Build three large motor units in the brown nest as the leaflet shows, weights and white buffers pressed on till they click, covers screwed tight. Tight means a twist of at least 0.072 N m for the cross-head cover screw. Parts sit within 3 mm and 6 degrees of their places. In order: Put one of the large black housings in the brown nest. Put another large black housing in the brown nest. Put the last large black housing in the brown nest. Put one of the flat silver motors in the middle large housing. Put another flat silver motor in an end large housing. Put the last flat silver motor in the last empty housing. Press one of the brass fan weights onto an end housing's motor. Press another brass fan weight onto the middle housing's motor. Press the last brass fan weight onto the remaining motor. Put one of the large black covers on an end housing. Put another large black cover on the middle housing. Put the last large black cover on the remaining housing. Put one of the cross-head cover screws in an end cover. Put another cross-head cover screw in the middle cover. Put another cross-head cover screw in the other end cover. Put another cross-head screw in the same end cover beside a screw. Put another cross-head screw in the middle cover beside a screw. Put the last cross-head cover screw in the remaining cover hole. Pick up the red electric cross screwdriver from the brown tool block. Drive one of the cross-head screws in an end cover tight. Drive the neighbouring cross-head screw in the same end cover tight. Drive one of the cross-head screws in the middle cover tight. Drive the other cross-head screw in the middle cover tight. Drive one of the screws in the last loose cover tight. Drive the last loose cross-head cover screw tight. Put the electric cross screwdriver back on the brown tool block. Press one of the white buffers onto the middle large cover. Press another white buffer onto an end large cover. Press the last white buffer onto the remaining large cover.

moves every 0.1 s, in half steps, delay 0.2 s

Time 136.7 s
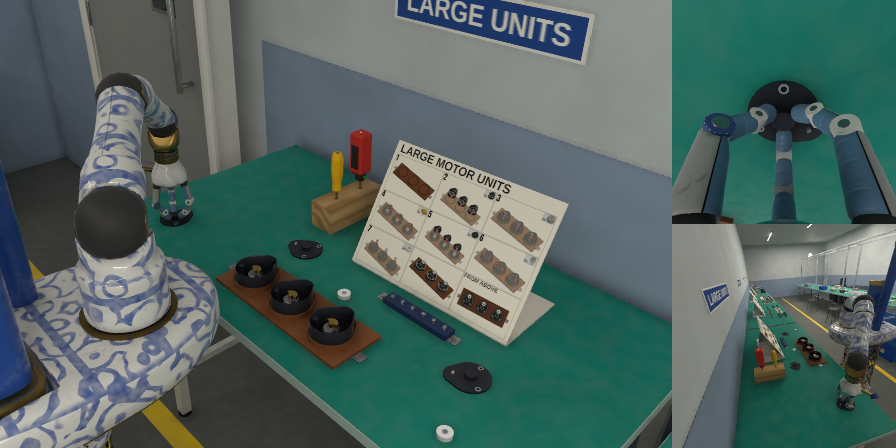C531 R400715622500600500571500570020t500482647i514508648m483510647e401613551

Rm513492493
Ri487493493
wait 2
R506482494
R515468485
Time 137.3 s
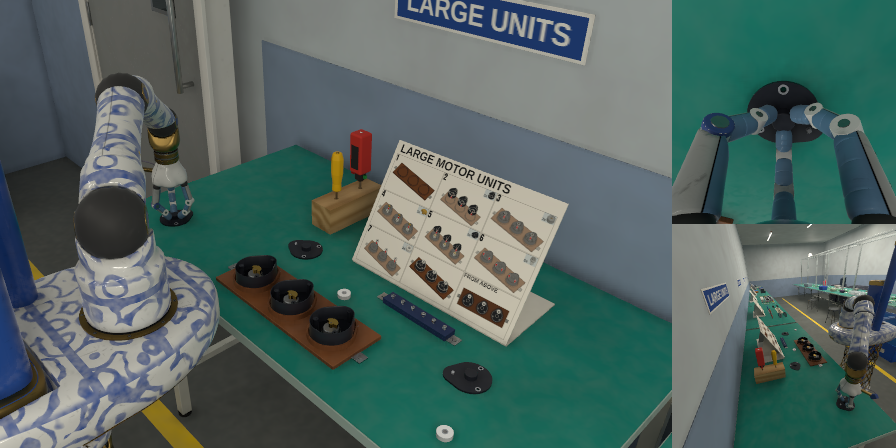C531 R400716621500600500571500570017t500484646i514508646m484509646e401613551

R536466458
R559472431500502500500
R574476415
R578478410498502500500
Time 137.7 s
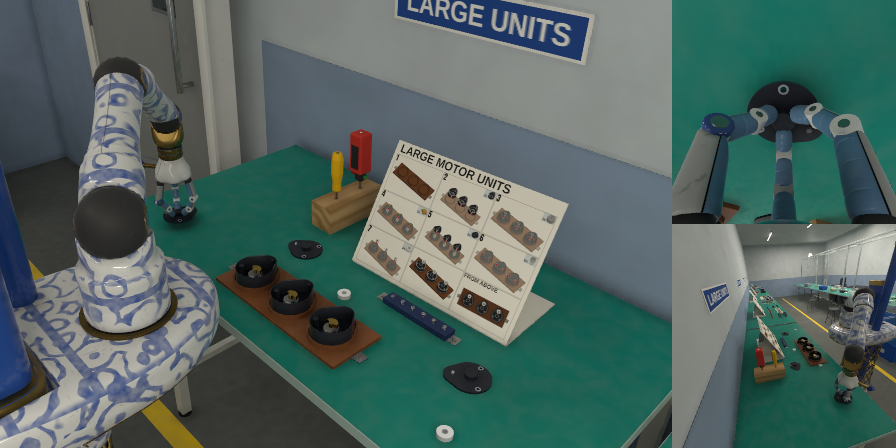C531 R404711617500600500571500570017t500484646i514508646m484509646e402604548

R581480408
R581480406498502500500
R581480406
R581480408498502500500
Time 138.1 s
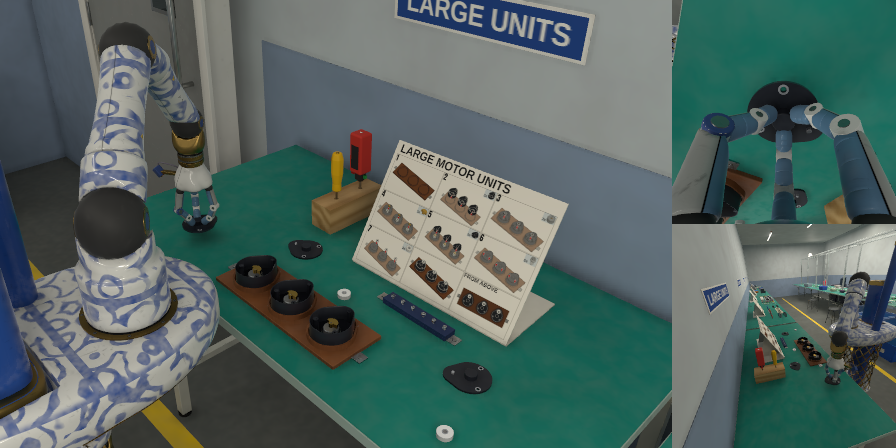C531 R420706598500600501572500569017t500484646i514508646m484509646e410587540

R581480408
R581480408
R581480408498502500500
R581482408
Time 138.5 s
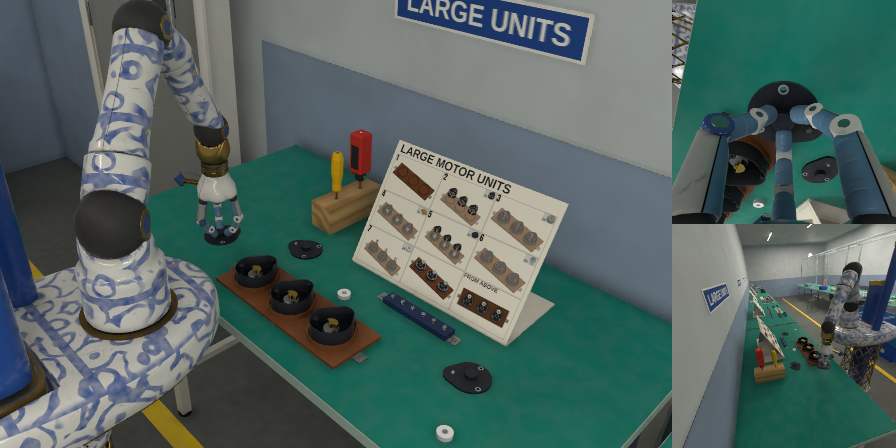C531 R439702576500600501573499568017t500484646i514508646m484509646e421575531

R576486412498502500500
R570492421
R549504444
R528516467
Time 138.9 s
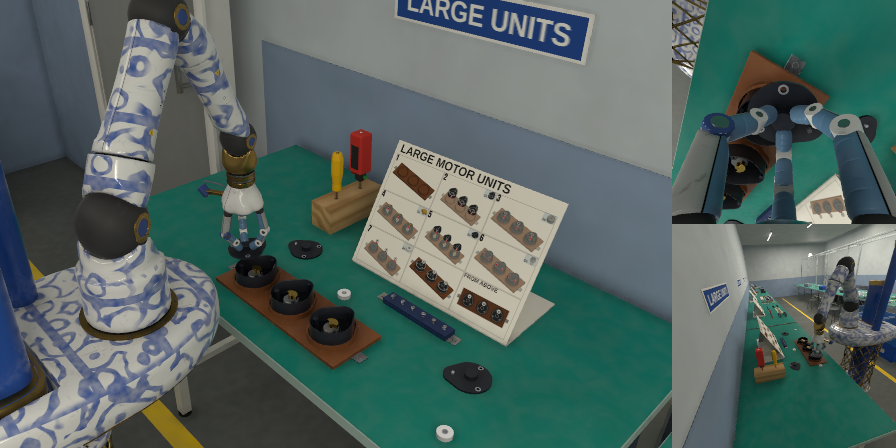C531 R454698558500600501574500568017t500484646i514508646m484509646e431567520

R511514486
R504506496
hold
hold
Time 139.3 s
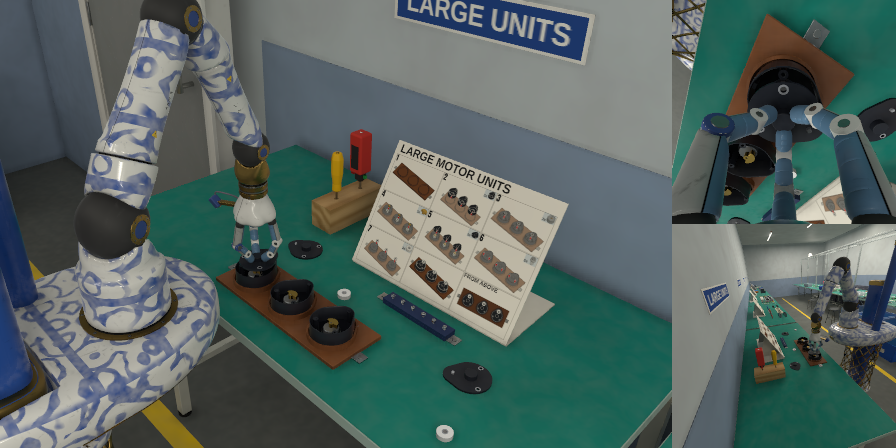C531 R461700550500600500574500567017t500484646i514508646m484509646e437567518

R492508504500502500500
R486514505
R488510503
hold
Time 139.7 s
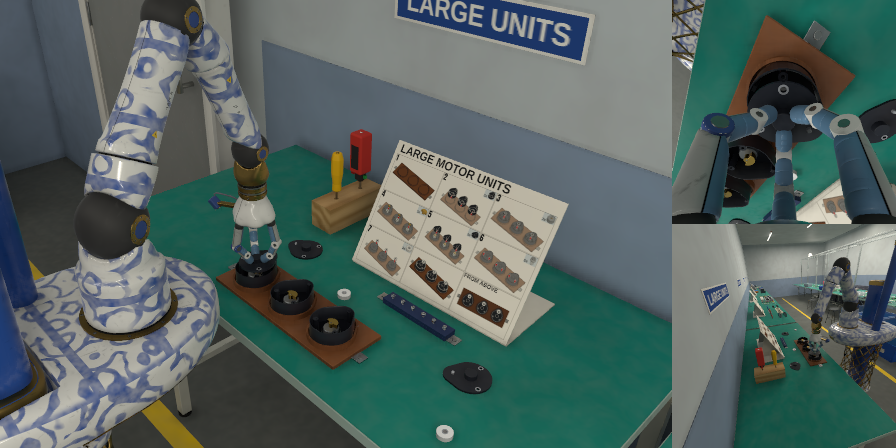C531 R460702550500600500574500567017t500484646i514508646m484509646e437567518

hold
hold
R500502500
R500508500
R500510500
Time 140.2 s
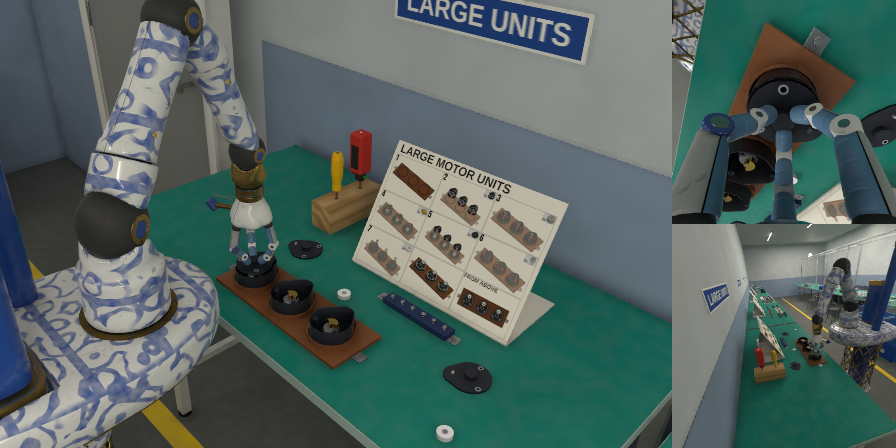C531 R459703550500600500574500567017t500484646i514508646m484509646e436568519

R500510500
R500510500
R502512500
R502510500
